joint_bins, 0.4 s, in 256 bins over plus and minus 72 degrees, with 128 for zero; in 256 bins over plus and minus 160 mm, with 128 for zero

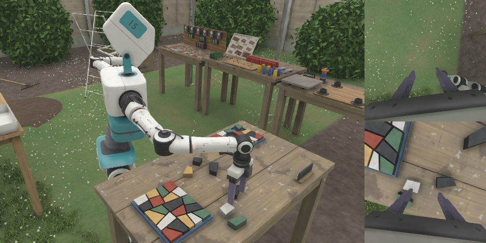R joints 59 80 -55 63 -96 92 40, 391 -659 69, 0 0 -100, 86 51 0, 85. L joints 81 115 -88 101 -88 83 15, 222 625 70, 1 0 -100, 49 -87 0, 68. Torso joints 369. Base. Camera -124 -1388 873, 30 83 -47, 94 -34 1

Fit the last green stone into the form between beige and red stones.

135 121 130 89 119 128 116 169 128 128 128 128 128 128 128 135 128 128 128 128
